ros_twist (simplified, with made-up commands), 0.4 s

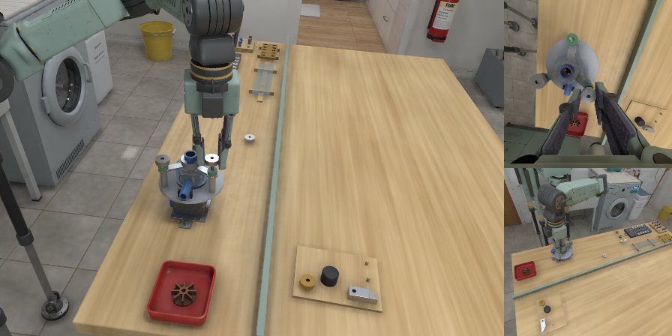R 667 -277 1001, 0 0 -100, 100 -6 0, 23. Camera 617 -852 1413, 17 78 -60, 98 -16 6

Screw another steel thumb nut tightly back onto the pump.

twist: {linear: {x: 0.001, y: 0.002, z: -0.028}, angular: {x: 0.00, y: 0.00, z: 0.00}}
gripper: {position: 0.000}
